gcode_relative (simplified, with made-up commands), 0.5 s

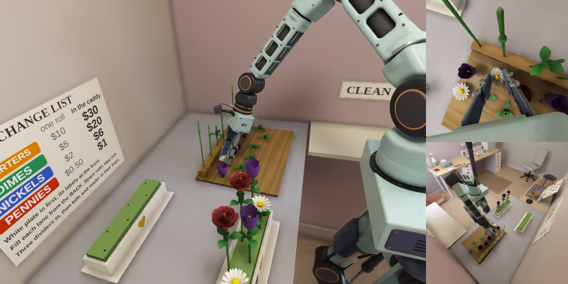R 506 -202 51, 29 21 -93, 58 -82 0, 32. Base. Camera 252 527 615, 32 -78 -54, -94 -33 -8

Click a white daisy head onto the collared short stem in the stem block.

G91 G1 X14.1 Y-16.4 Z86.9 A-0.3 B0.6 C-15.0 S22.9
